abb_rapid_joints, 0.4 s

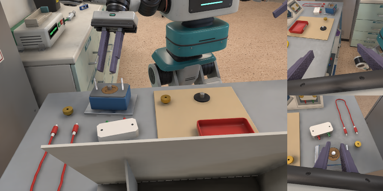R joints 44 105 -26 129 -108 81 68, 416 -502 131, 55 -39 -74, -58 -82 0, 28. L joints 75 48 -44 94 124 -87 141, 451 110 188, -9 -82 -56, -100 4 9, 128. Torso joints 238. Camera 1065 -589 449, -80 24 -55, 32 95 -6
T_ROB_R: MoveAbsJ [44.2,104.7,-25.8,129.2,-108.3,81.3,67.7], vmax, fine, tool0;
T_ROB_R: g_MoveTo 27.7;
T_ROB_L: MoveAbsJ [74.5,48.0,-44.4,93.5,124.5,-87.0,141.4], vmax, fine, tool0;
T_ROB_L: g_MoveTo 128.0;
Set_torso [238.1];

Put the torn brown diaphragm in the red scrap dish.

T_ROB_R: MoveAbsJ [43.3,106.0,-31.5,131.1,-112.1,76.3,71.0], vmax, fine, tool0;
